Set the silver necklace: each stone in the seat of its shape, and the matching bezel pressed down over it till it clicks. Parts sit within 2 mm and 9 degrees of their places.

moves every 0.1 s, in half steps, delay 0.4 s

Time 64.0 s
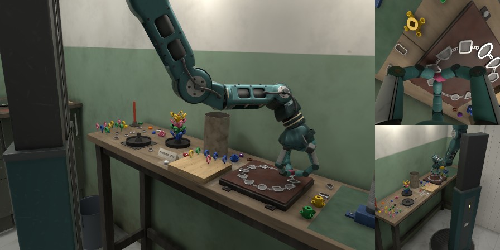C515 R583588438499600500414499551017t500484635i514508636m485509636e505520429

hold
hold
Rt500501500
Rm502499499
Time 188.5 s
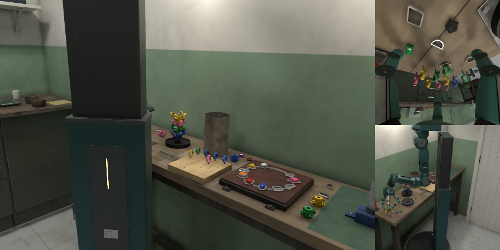C515 R428586571458591496447472420148t500416653i573542653m427542652e448540494

R501478506498504489500t500508500i493496500m507496500
R503486512498508476500t500512500i490494500m510494500
R507504525501514461500t500510500i491495500m510494500
R509524539502518452500t500508500i491495500m510494500
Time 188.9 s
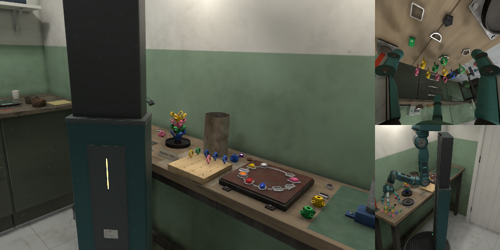C515 R428578571458591496447472420148t500416653i573542653m427542652e448541496

R515546551501520458500t500505500i491495500m510494500
R520560554501522468500t500505500i491495500m510494500
R522560538501516481500t500505500i491495500m510494500
R523558516500510490500t500507499i491495499m512493501
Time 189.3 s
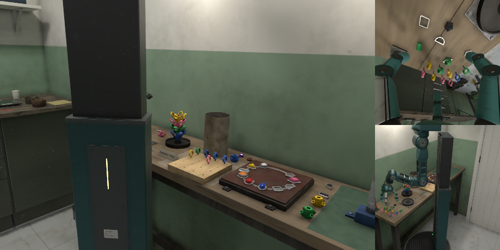C515 R430577575479598498436485425126t500429653i562536653m439535653e448541501

R519546501496506492500t500508499i491495499m503498501
R508514503t500508500i490494500
R503500500501500498500t500508500i489494497
Rt500507500i489494493
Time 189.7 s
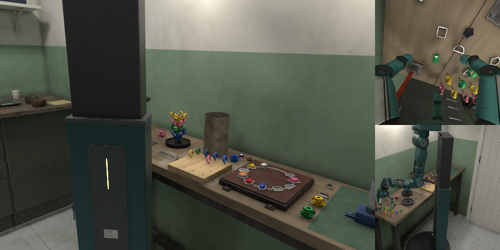C515 R434589584498600500425499434107t500436653i551530653m446531652e444541511

R498500499t500508500i490494489
Rt500510498i489494487
Rt500512493i490494491
Rt500511489i491495495
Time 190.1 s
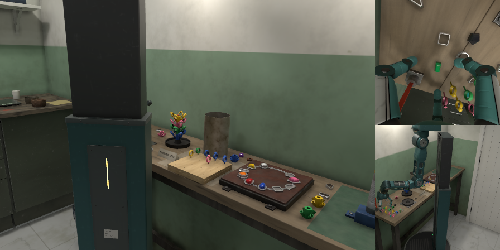C515 R436592584500600500424500435091t500446652i539522651m445532652e444541511

Rt500512486i492496498
Rt500511490
Rt500508495i496498500
hold
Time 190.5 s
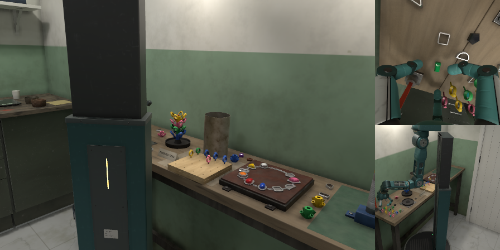C515 R436592585500600500424500435073t500459648i525515637m445532652e444541511

hold
Rt500501500
Rt500502500
Rt500503500
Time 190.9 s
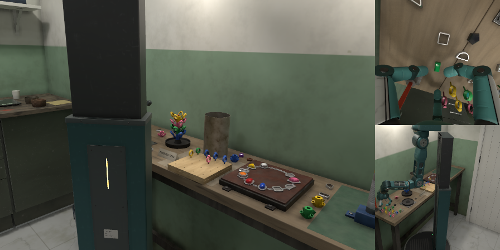C515 R436592584500600500424500435059t500472636i519511636m445532652e444541511

hold
hold
hold
hold
hold
